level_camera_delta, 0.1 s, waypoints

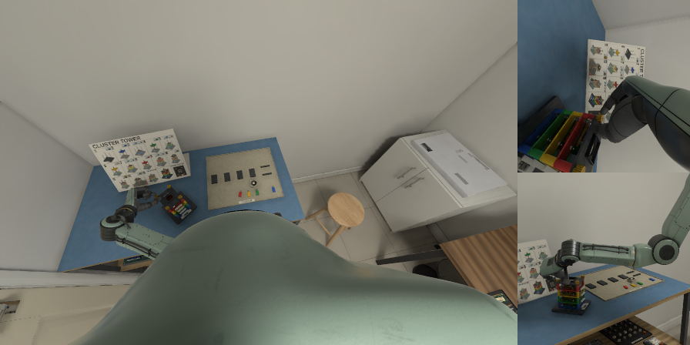R -510 786 349, 44 70 57, -79 0 61, 11, tips 19 35 149, 21 77 150, 8 52 89, -13 49 79. Base. Camera 941, 0 85 53, 100 0 0

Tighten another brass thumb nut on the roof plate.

R500500499500501500490t500508500i500494500m500500500r500500500 B500500500
